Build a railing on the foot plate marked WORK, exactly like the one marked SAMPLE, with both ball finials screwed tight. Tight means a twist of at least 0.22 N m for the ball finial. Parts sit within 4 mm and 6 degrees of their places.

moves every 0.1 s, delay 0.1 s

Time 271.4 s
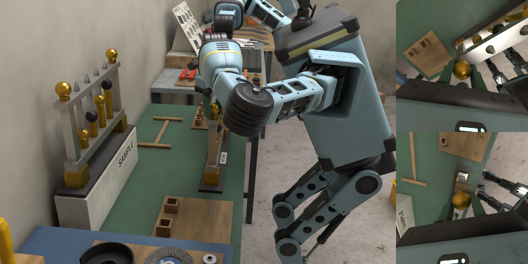C526 R525617602501600499596499528037e551546673 L513616519501600501584499554037e528582446

hold
hold
L500500500500500500500
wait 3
L500500500500500500514
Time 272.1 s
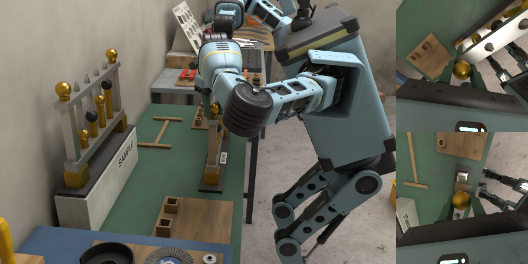C526 R525617602501600499596499526037e551546673 L513616519501600501584499554037e528582446

hold
hold
hold
hold
L500500499500494500500
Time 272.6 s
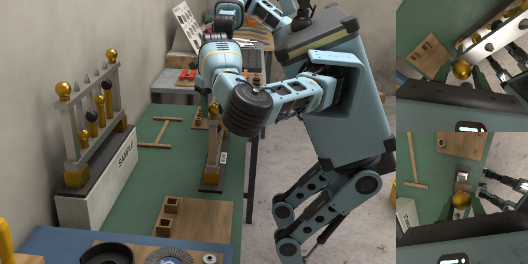C526 R525617602501600499596500526037e551546673 L513616519501600501584499554051e528582446

L499500499500486500500
L499500499500482500500
L500500500500481500500
L500500500500481500500
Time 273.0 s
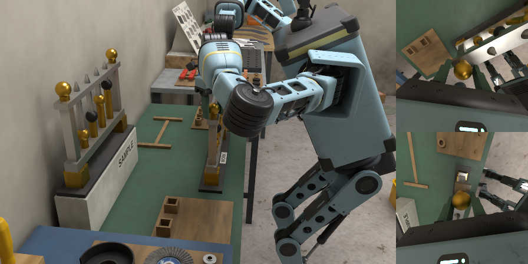C526 R525617602501600499596500526037e551546673 L513616519501600501572499570051e528581446

L500500500500481500500
L500500500500481500500
L500500501500481500500e500496501
L500500501500481500500
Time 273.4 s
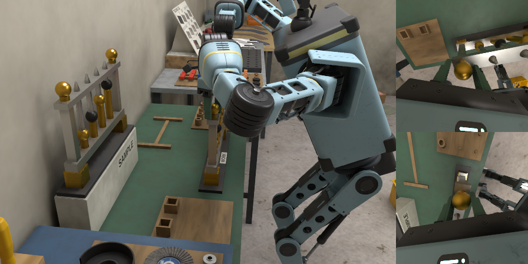C526 R525617602501600499597500526037e551546673 L513616519500600501548499588051e528581446

L500500500500481500500
L500500499500481500500
L500500500500482500500
L500500500500488500500
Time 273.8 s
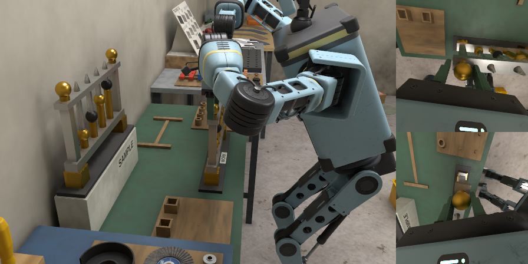C526 R525617602501600499597500526037e551546673 L512616519500600501521499598051e529580446

hold
hold
L500500500500500499460
L500500500500500499460
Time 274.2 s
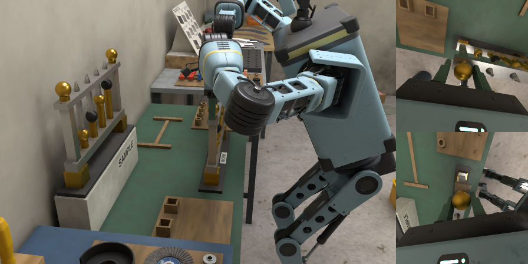C526 R525617602501600499597500526037e551546673 L513616519500600501514499599051e529580446

L500500501500500500460
L500500498499500501490
L500500498499500500490
L500500498499500500490
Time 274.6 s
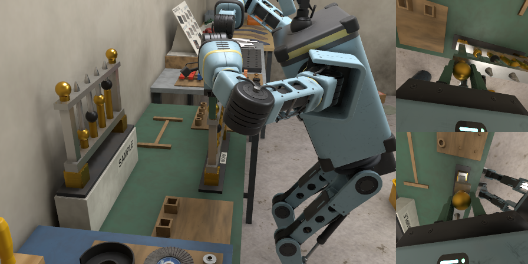C526 R525617602501600499597500526037e551546673 L513616519501600501514499599037e528580446

hold
hold
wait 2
L500500498500507500500
L500500498500514500500e502498498
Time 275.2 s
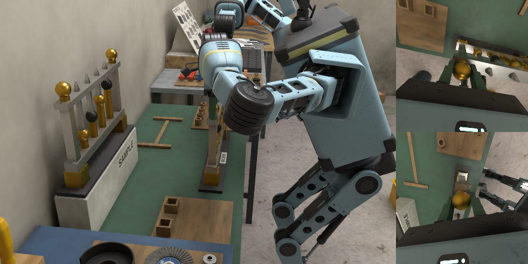C526 R525617602501600499597500526037e551546673 L513616519501600501517499599037e528580446

L500500498499518500500
L500500498499519500500
L500500498500519500500
L500500498500517500500
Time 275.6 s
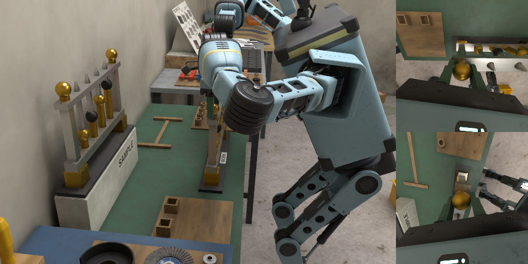C526 R525617602501600499597500526037e551546673 L512616520501600501541499591037e528580446

L500500498499511500500
hold
hold
L500500498500508500500
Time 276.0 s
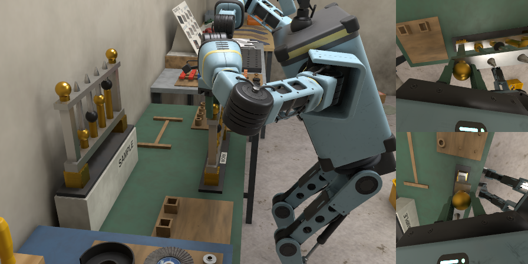C526 R525617602501600499597500526037e551546673 L513616520501600501549499587037e528581446

L500500498500514500500
L500500498500516500500
L500500498499516500500
L500501498499516500500
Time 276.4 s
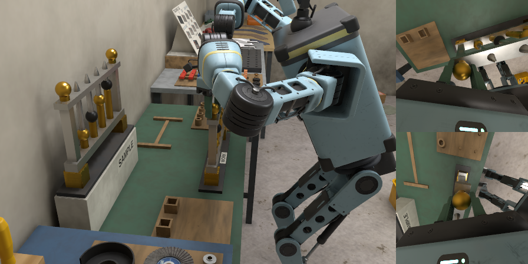C526 R525617602501600499597500526037e551546673 L513616519501600501565499576037e528582446

L499501498500515501500
L499501498500510501500
L500500498500505500500
hold
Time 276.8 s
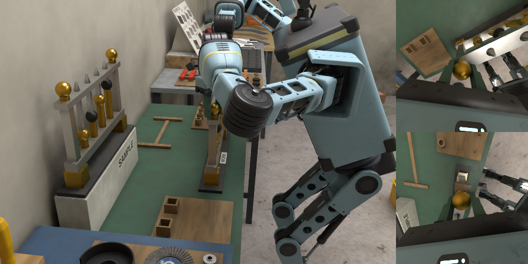C526 R525617602501600499597500526037e551546673 L513616519500600501575499566037e528582446

hold
L500500500500500500500
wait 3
R500500500500500500520 L500500500500500500520
hold
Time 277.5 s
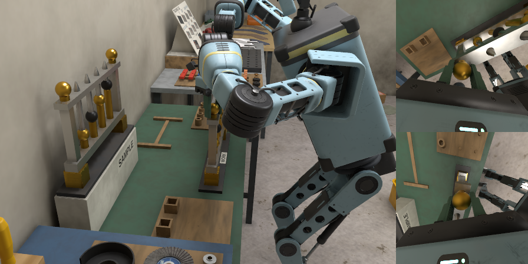C526 R525617602501600499597500526046e551546673 L513616519500600501575499566037e528582446

hold
hold
R500497500 L500497499
R500489500 L500490499500501500500
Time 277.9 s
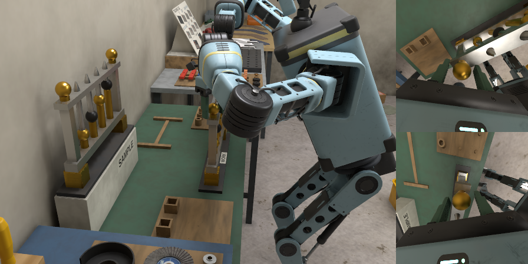C526 R525617602501600499597499526057e551546673 L513616519500600501575499566057e528582446

R500479500 L500480499
R501468500 L500468499e499482503
R504461503e507493500 L503461496e503473501
R512462508e512496510 L508461489e509476496
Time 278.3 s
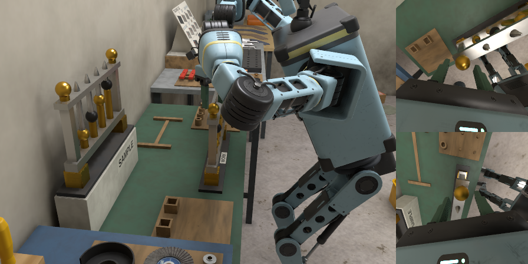C526 R525603602501600499597500526057e554542674 L513603518500600501576499565057e528575447

R520467514e515501516 L514466481e513485490
R526474519e516507521 L519474475e519492484
R526481520e517506521 L519481473
R521487516 L515486479
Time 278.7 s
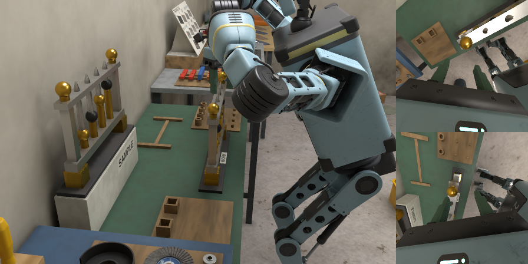C526 R535591610500600498597500526057e562544683 L520591508500600501576499565057e536570440

R514492510 L510492487
L504497494
hold
hold
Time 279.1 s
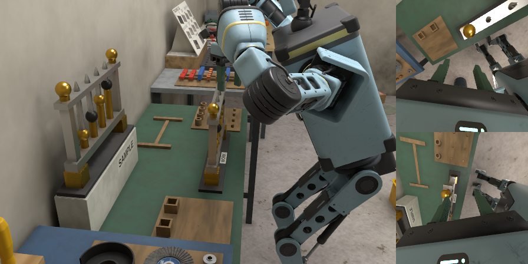C526 R539589612501600499597500526057e565544685 L523589505500600501576499565057e539570438

R500500500 L500500500
hold
hold
hold
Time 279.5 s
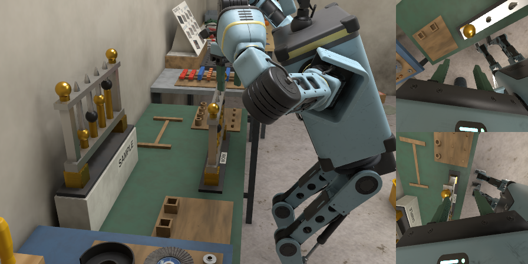C526 R539589612501600499597499526057e565544685 L523589505500600501576499565057e539570438

hold
hold
hold
hold
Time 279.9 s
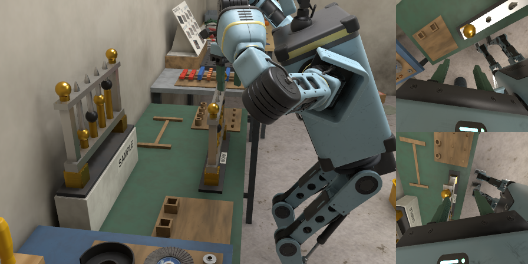C526 R539589612501600499597499526057e565544685 L523589505500600501576499565057e539570438

done
